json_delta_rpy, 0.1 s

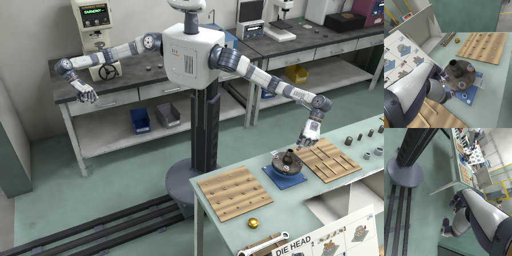R 440 -421 1018, 24 9 -97, -36 93 0, 22, tips 16 21 107, 17 72 108, 7 44 74, -10 40 66, -22 39 60. L 112 638 950, 9 -27 -96, -96 -28 -2, 16, tips 15 -25 124, 15 -68 126, 7 -44 74, -10 -40 66, -21 -39 59. Base. Camera 1307 775 1906, -67 -41 -61, -52 85 -1

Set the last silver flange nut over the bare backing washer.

{"left": {"position": {"x": -6.6, "y": -3.8, "z": -0.1}, "rotation": {"roll": -0.8, "pitch": 0.0, "yaw": 3.9}}}
